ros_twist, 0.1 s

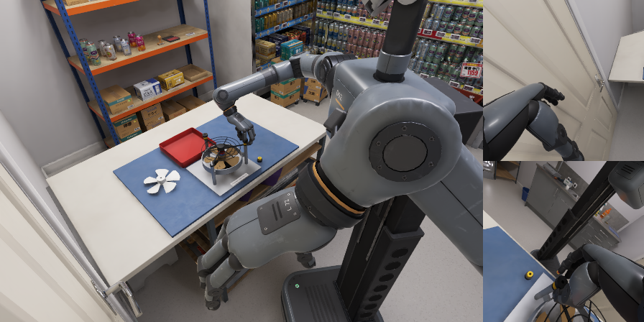R 349 -456 166, -1 0 -100, -69 73 1, 31, tips 17 23 124, 26 71 125, 6 70 125, -13 40 66. L 429 416 615, 0 0 -100, -100 0 0, 96, tips 17 13 122, 29 -106 123, 6 -107 125, -18 -107 121. Base. Camera 459 601 946, -6 -76 -65, -99 12 -5

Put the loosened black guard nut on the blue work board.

right_twist: {linear: {x: 0.000, y: 0.006, z: -0.001}, angular: {x: -0.01, y: 0.00, z: -1.74}}
right_gripper: {position: 0.032}
right_thumb: {thumb_x: 0.000, thumb_y: 0.000, thumb_z: 0.000}
right_index: {index_x: 0.000, index_y: 0.000, index_z: 0.000}
right_middle: {middle_x: 0.000, middle_y: 0.000, middle_z: 0.000}
right_ring: {ring_x: 0.000, ring_y: 0.000, ring_z: 0.000}
left_twist: {linear: {x: 0.000, y: 0.000, z: 0.000}, angular: {x: 0.00, y: 0.00, z: 0.00}}
left_gripper: {position: 0.096}
left_thumb: {thumb_x: 0.000, thumb_y: 0.000, thumb_z: 0.000}
left_index: {index_x: 0.000, index_y: 0.000, index_z: 0.000}
left_middle: {middle_x: 0.000, middle_y: 0.000, middle_z: 0.000}
left_ring: {ring_x: 0.000, ring_y: 0.000, ring_z: 0.000}
cmd_vel: {linear: {x: 0.000, y: 0.000}, angular: {z: 0.00}}
